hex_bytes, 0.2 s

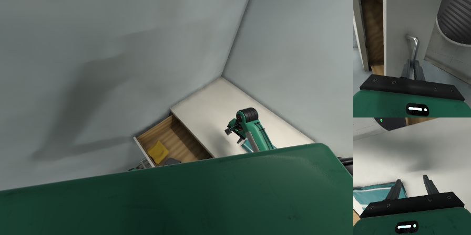R 341 722 310, 6 99 -9, -62 10 78, 61. L -192 893 152, 59 66 45, -52 75 -42, 12. Base. Camera 1609, 0 85 53, 100 0 0

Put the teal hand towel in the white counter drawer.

60C6C483E8258077FD724800800800800800800F27800800800
